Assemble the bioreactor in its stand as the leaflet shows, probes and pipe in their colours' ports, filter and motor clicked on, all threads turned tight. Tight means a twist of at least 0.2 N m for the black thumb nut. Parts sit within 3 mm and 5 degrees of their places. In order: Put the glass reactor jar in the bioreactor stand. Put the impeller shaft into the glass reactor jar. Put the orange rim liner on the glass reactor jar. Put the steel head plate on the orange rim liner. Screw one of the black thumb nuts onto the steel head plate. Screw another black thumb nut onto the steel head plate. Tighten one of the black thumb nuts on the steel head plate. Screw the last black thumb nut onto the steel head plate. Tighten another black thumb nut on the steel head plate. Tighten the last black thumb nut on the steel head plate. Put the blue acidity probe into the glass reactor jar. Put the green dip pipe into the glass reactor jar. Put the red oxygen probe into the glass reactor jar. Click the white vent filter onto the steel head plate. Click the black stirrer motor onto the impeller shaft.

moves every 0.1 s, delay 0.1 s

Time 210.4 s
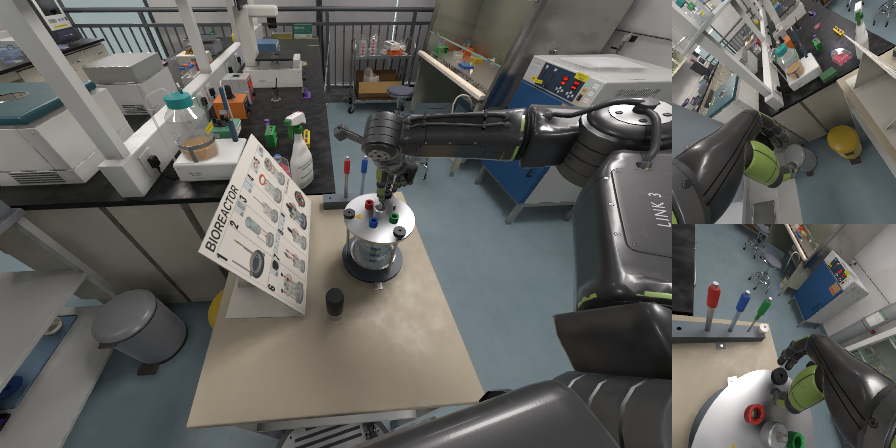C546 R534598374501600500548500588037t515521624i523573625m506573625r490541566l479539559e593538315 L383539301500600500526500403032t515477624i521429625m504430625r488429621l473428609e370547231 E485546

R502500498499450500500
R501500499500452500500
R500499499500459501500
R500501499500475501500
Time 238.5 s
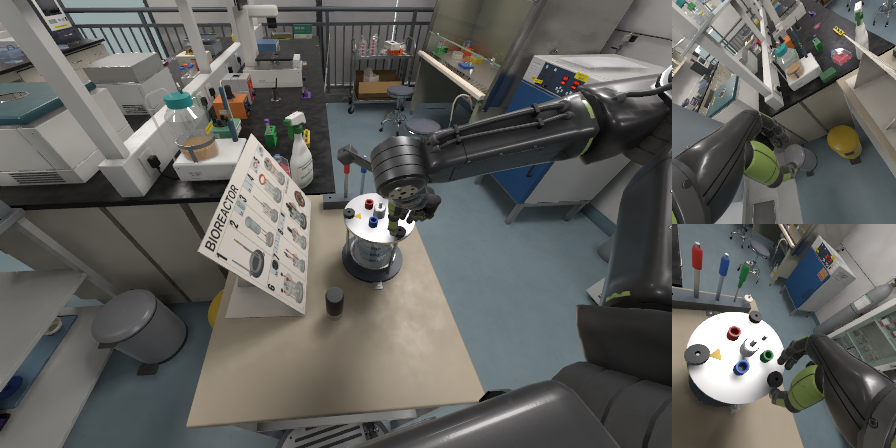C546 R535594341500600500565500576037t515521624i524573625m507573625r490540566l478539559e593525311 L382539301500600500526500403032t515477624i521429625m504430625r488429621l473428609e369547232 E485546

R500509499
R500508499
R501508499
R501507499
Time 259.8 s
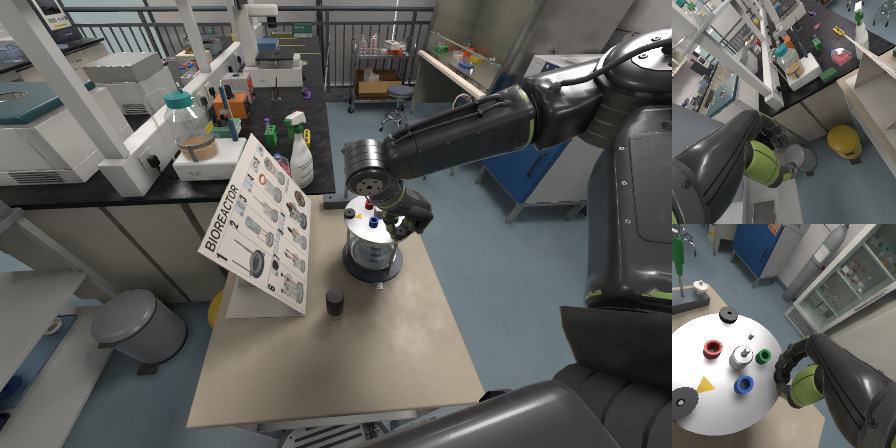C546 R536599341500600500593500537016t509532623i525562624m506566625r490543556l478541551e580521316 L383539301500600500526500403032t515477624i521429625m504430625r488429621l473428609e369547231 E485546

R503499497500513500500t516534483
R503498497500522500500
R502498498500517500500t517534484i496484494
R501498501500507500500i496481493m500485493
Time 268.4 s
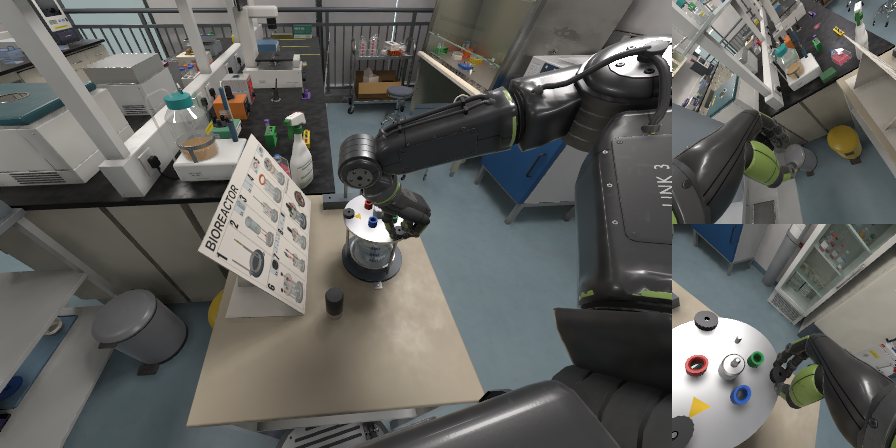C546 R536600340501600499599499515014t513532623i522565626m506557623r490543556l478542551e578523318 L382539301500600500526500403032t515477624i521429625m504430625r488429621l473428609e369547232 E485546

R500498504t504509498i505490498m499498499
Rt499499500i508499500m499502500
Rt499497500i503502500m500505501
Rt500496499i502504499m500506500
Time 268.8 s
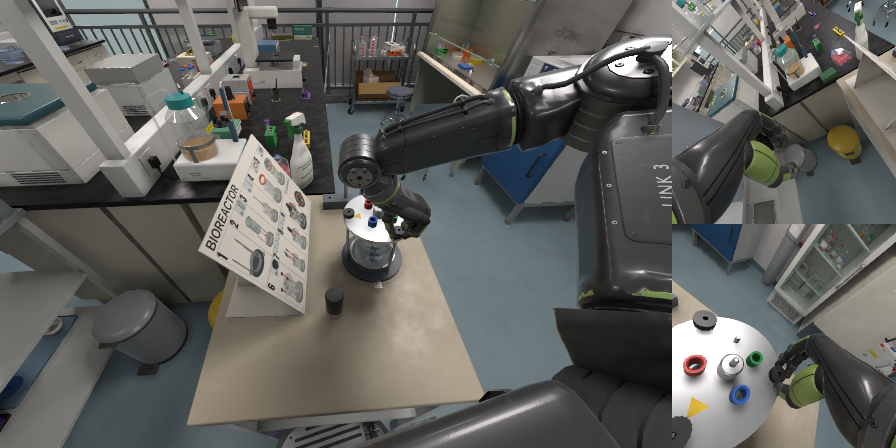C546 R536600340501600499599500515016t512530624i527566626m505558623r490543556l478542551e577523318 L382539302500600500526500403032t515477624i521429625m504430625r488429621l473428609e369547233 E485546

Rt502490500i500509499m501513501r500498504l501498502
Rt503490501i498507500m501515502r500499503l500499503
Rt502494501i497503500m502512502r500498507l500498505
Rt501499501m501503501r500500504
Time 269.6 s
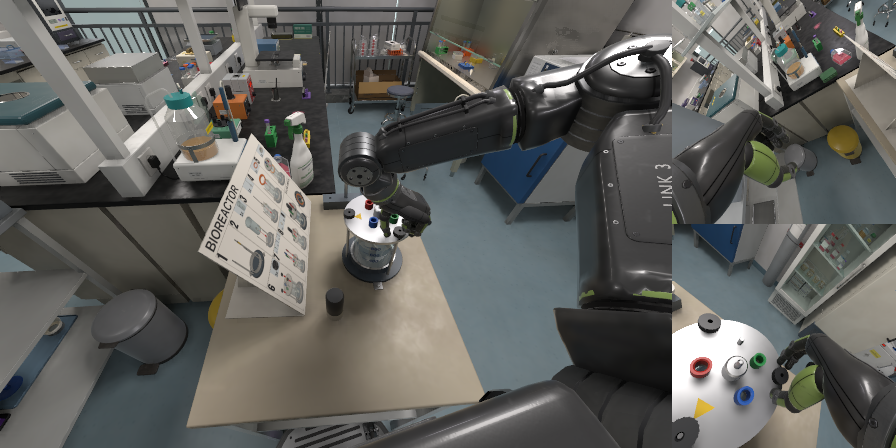C546 R536599341500600500599500515036t515521624i524572626m506573625r490541564l479539558e578523318 L382539301500600500526500403032t515477624i521429625m504430625r488429621l473428609e369547232 E485546

R501498499l500500502
R501492499r500499501
R501486499
R502489499
R502495499500497500500
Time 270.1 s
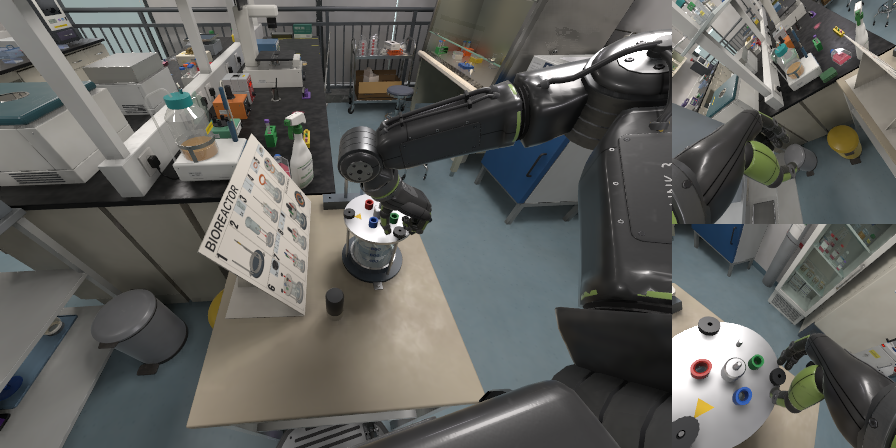C546 R536596340500600500599500515036t515521624i524572626m507572625r490540566l478539560e578522317 L383539301500600500526500403032t515477624i521429625m504430625r488429621l473428609e369547232 E485546

R502499500500480500500
R501500500500463500500e518496491
R501500499500454500500
R501500498500456500500
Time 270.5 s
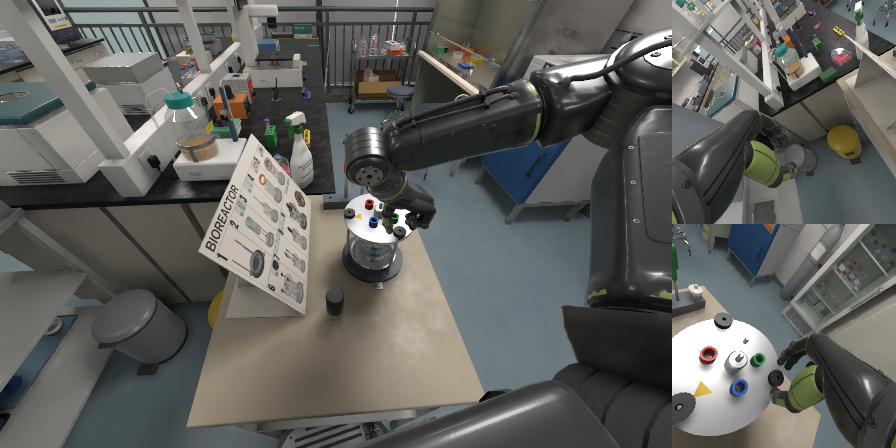C546 R536596341501600500586500550036t515521624i524572626m507572625r490540566l478539560e585521313 L383539301500600500526500403032t515477624i521429625m504430625r488429621l473428609e369547232 E485546

R501507499500472501500
R501513500
R501510500500499500500
hold
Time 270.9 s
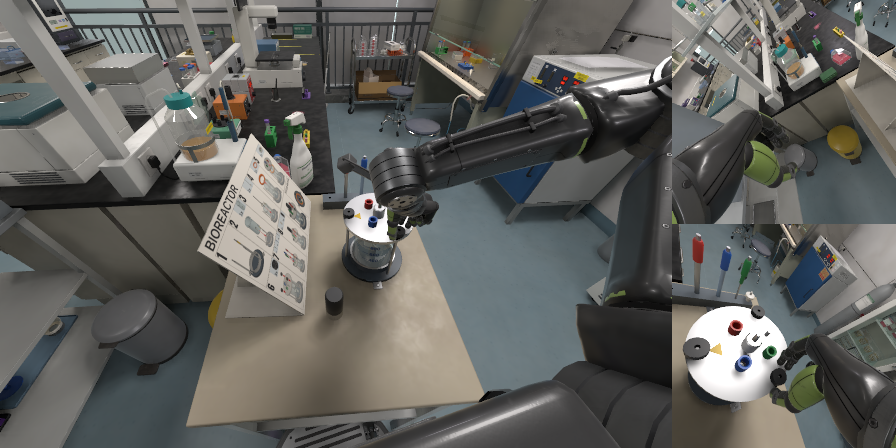C546 R535599341500600500564500577036t515521624i524572626m507572625r490540566l478539560e590524312 L382539301500600500526500403032t515477624i521429625m504430625r488429621l473428609e369547232 E485546

hold
hold
hold
hold
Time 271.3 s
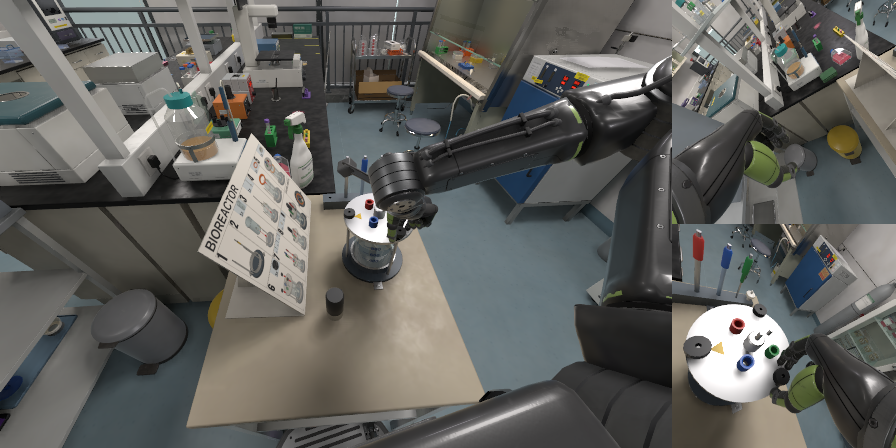C546 R536599341500600500565500576036t515521624i524572626m507572625r490540566l478539560e590524312 L383539301500600500526500403032t515477624i521429625m504430625r488429621l473428609e369547232 E485546

Rt500505500i500493500m500494500
Rt500511500i500487500m500488500
Ri500487500m500488500
Rt500510501i500493500m500498500
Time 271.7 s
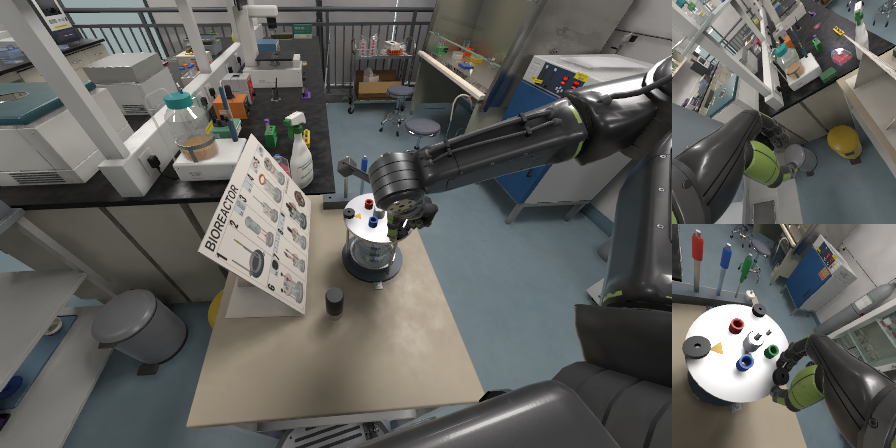C546 R536599341500600500565500576022t515528624i524564626m507566626r490540566l478539560e590524312 L382539301500600500526500403032t515477624i521429625m504430625r488429621l473428609e369547232 E485546

Rt500505499i499495498m499496498
Rt502520492i497489495m499490494r500500498l500500498
Rt504532485i496482492m499483491r500500497l501500497
Rt504534484i496480492m499482491r500500497
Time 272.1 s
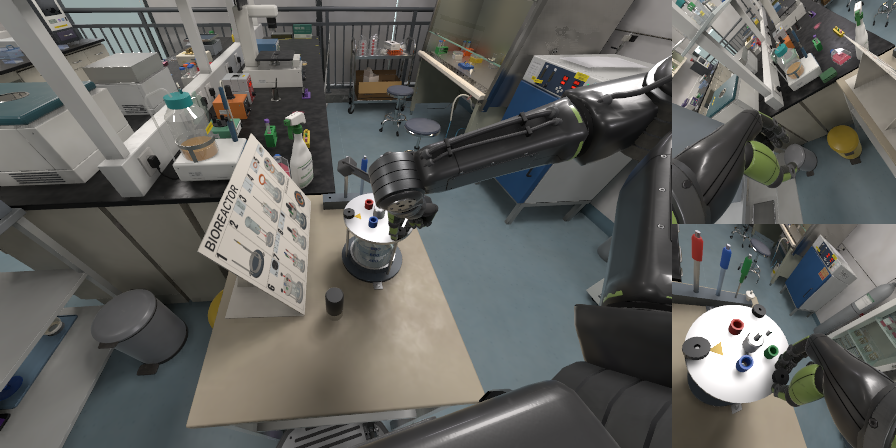C546 R536599341500600500565500576019t515530624i524563626m506564625r490540565l478539559e590524312 L382539301500600500526500403032t515477624i521429625m504430625r488429621l473428609e369547232 E485546

Rt504534484i497479492m499481492r500500497l501501497
Rr500500497
Rr500500497l500500498
Rr500500497l500500498
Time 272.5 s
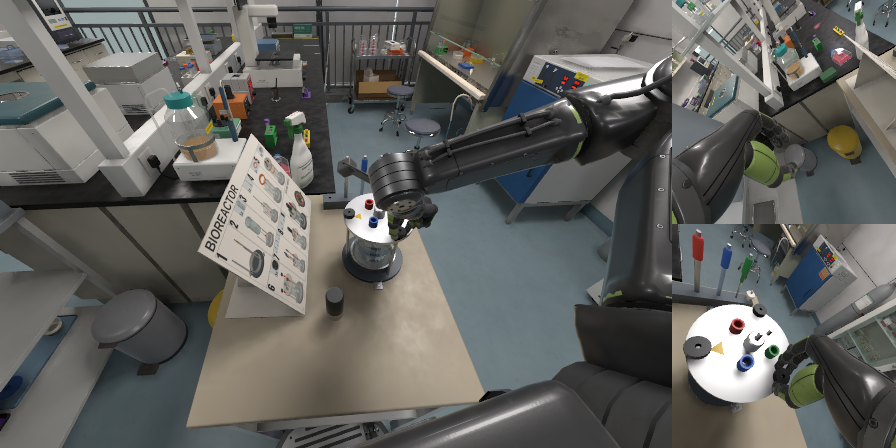C546 R536599341500600500565500576016t516531624i526561625m504563625r490540561l479540555e590524312 L383539301500600500526500403032t515477624i521429625m504430625r488429621l473428609e369547232 E485546

hold
Rt503533485r500501497l500501498
hold
R502499499500501500500
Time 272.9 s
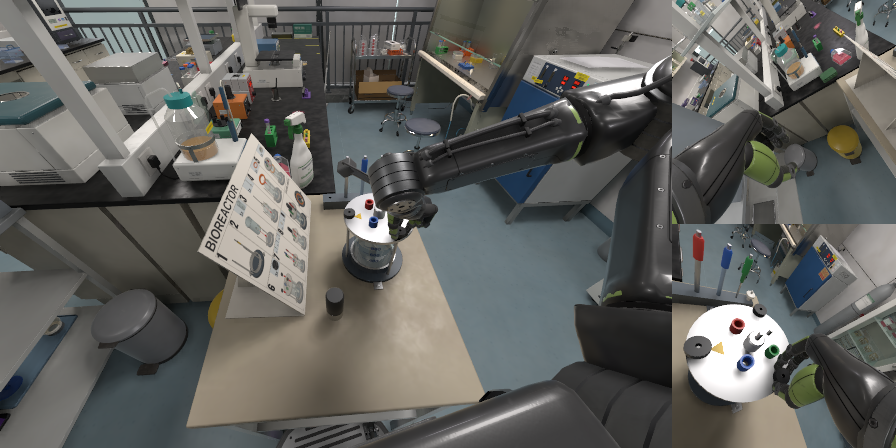C546 R536599341501600500565500576016t516531624i526561625m504563625r490541557l478541552e590524312 L383539301500600500526500403032t515477624i521429625m504430625r488429621l473428609e369547232 E485546

R502499499500508500500r499501499l500501499e492496503
R502499499500516500500
R502499498500522500500
R502499498500526500500m502481491r500502499l500500499
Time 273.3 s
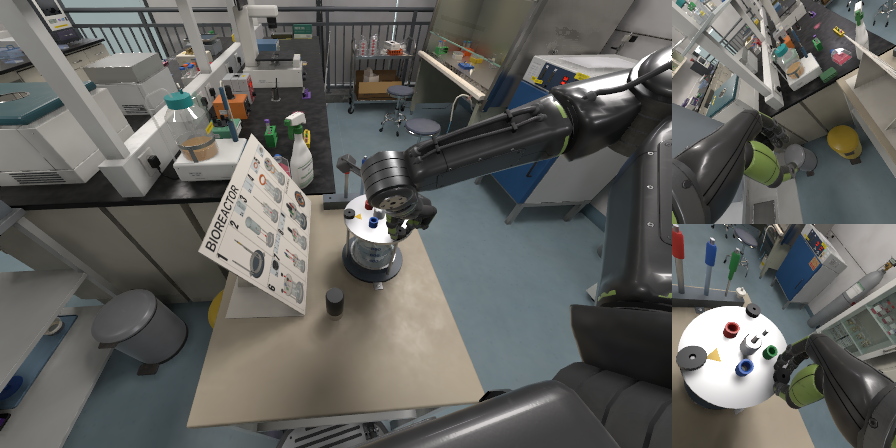C546 R536600341500600500578500562015t512532623i526560625m504564626r490542556l478542552e586523314 L383539301500600500526500403032t515477624i521429625m504430625r488429621l473428609e369547231 E485546

R503499498500527500500
R503499497500525500500
R502499497500516500500t511533484
hold
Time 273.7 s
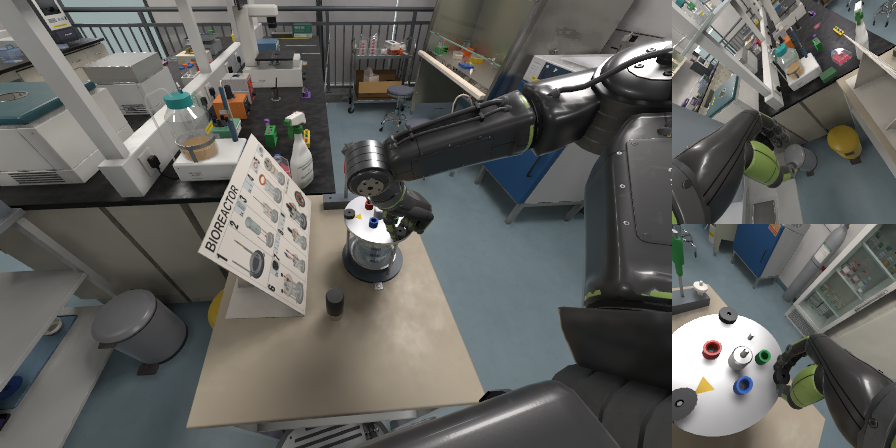C546 R536600341500600500594499534015t508532623i526559625m509565626r490543556l478542551e581524316 L383539301500600500526500403032t515477624i521429625m504430625r488429621l473428609e369547231 E485546

R502499497500502500500t514534484
hold
Rt516534484i494482492m496479490
hold
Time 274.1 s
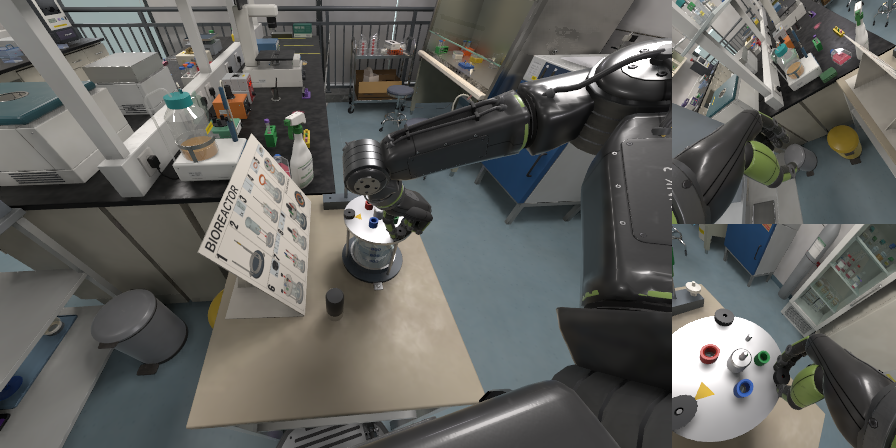C546 R536600341501600501594499533015t508531623i526559625m508565626r490543556l478542551e580524317 L383539301500600500526500403032t515477624i521429625m504430625r488429621l473428609e369547231 E485546

Rt513527490i496486494m498484493
Rt505509498i499495498m501494498
Rt500499500i501501500m502501500
Rt500497500i500503500m501503500
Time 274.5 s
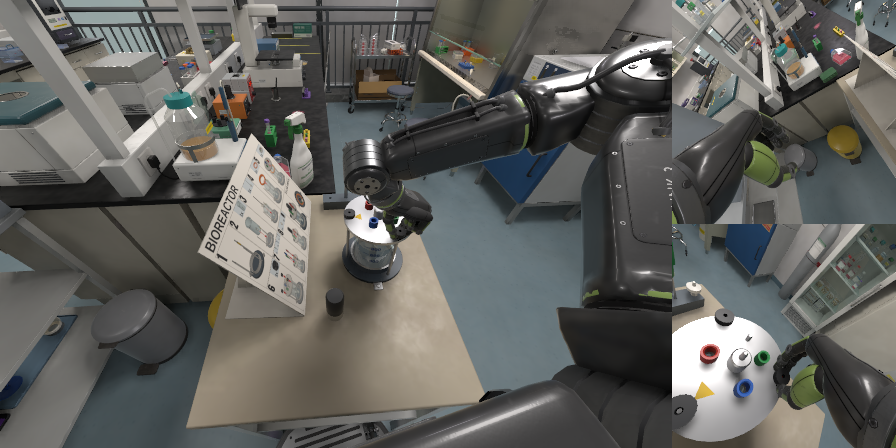C546 R536600341501600501594499533018t508530623i527560625m508566626r490543556l478542551e580524317 L383539301500600500526500403032t515477624i521429625m504430625r488429621l473428609e369547231 E485546

Rt500495500i500504500m501505500
R501499498t504490500i500512499m500510499r500498504l501499504
Rt505492501i499512500m498505500r500499503l500499503
Rt505496501i497509500m498501500r500498507l501498506
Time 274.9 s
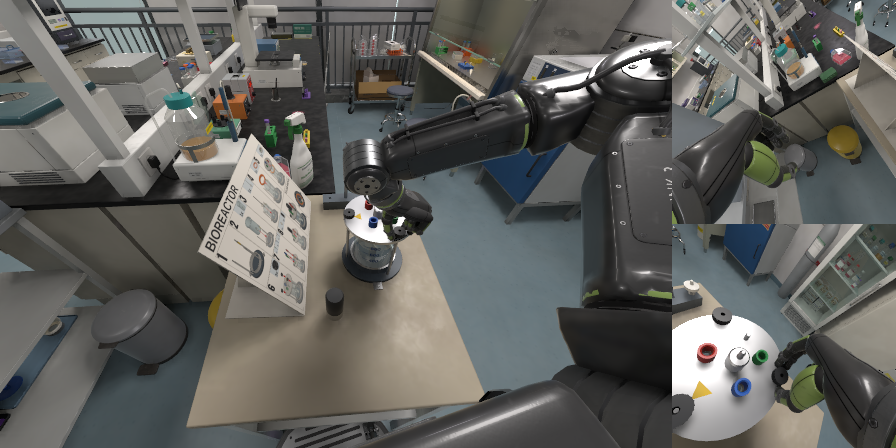C546 R536600340501600500595499532036t511521623i527571625m508574625r490542559l478541553e580524317 L383539301500600500526500403032t515477624i521429625m504430625r488429621l473428609e369547232 E485546

Rt503500501i497502501r500499504l500500503
Rt502501500i498498500r500500504l500500503
Rr500500502l500500502
Rt501500500m499500500r500500502
Rr500500502
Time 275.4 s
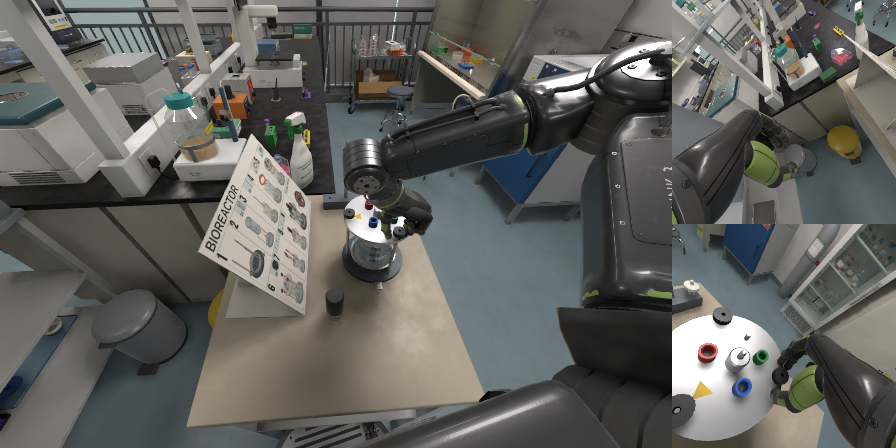C546 R536600340501600500595499532036t514521624i524572625m507572626r490541564l478540558e580524317 L382539301500600500526500403032t515477624i521429625m504430625r488429621l473428609e369547232 E485546

R501497499t501503500i500497500m500497499r500499502l501499502
R501485499500499500500t501509499i500496500m500495499r500499500l501499501e501491495
R501471501500497500500t500503500i500498500m500497500r500499501e504484491
R500463507500492500500t501511498i499495499m500494499r500500499l500500499e506483489
